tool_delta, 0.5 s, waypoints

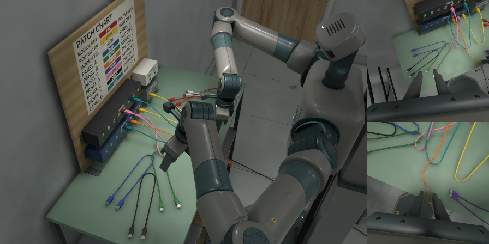R 145 976 1004, -15 99 1, 9 1 100, 31. L -29 795 691, -30 93 22, 58 -1 82, 36. Base. Camera 1054, 1 67 74, 100 -2 0

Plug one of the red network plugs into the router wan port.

R482500541504507476493 B500500500
